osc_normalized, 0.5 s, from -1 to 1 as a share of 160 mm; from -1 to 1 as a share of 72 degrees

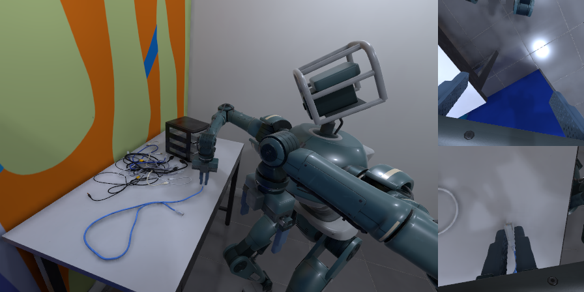R 290 -327 45, 1 0 -100, -83 56 -1, 12. L 368 124 240, 0 0 -100, 0 100 0, 110. Camera 658 380 618, -47 -77 -43, -87 47 10

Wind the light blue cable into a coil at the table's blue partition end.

[-0.144, -0.373, 0.003, 0.002, 0.005, 0.728, 0.99, 0.000, 0.000, 0.000, 0.000, 0.000, 0.000, -1.00]
